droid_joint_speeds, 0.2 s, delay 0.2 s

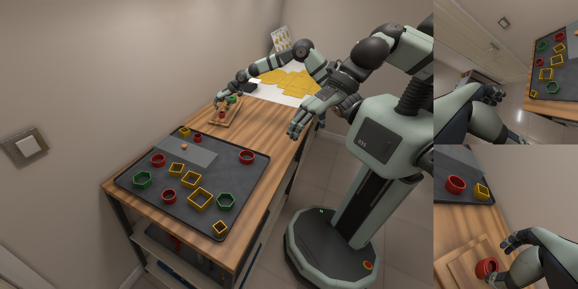R joints 149 34 -35 82 -7 -17 -17, 498 -599 944, 1 -2 -100, 88 -47 1, 42, tips 13 12 105, 20 67 105, 5 66 105, -8 34 52. L joints 156 -1 55 62 73 -42 -30, 519 40 1225, 0 0 -100, -100 0 0, 81, tips 13 10 103, 18 -89 104, 3 -89 105, -11 -90 102. Torso joints 652. Base. Camera 895 395 1547, -27 -73 -63, -94 35 0

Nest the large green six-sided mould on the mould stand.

[-0.01, -0.35, 0.29, 0.36, 0.06, 0.19, 0.14, 0.17, 0.000, -0.031, 0.000, 0.000, 0.031, 0.000, 0.000, 0.033, 0.000, 0.000, 0.000, 0.000, 0.01, 0.00, 0.00, 0.00, 0.00, 0.00, 0.00, 0.00, 0.000, 0.000, 0.000, 0.000, 0.000, 0.000, 0.000, 0.000, 0.000, 0.000, 0.000, 0.000, 0.000, 0.000, 0.000, 0.00]
